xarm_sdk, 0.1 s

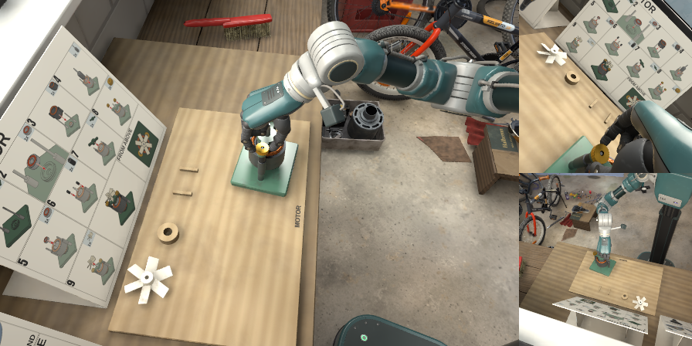R 514 -154 137, 0 0 -100, 89 46 0, 13, tips 15 28 124, 15 66 126, 6 45 69, -10 41 62, -22 41 57. Camera 365 280 721, 19 -53 -83, -93 -37 3
arm.set_servo_cartesian([514.4, -153.7, 136.8, 179.9, -0.2, 117.1])
arm.set_gripper_position(111)
arm.move_thumb(15.4, 28.0, 124.1)
arm.move_index(15.4, 66.3, 125.9)
arm.move_middle(6.5, 44.8, 68.7)
arm.move_ring(-9.8, 41.3, 62.4)
arm.move_little(-21.8, 40.6, 56.7)

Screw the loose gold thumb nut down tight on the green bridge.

arm.set_servo_cartesian([514.4, -153.6, 136.9, 180.0, -0.2, 117.0])
arm.set_gripper_position(148)
arm.move_thumb(10.4, 25.4, 124.1)
arm.move_index(19.4, 68.2, 125.9)
arm.move_middle(6.4, 44.7, 68.3)
arm.move_ring(-9.8, 41.2, 61.9)
arm.move_little(-21.6, 40.6, 56.9)
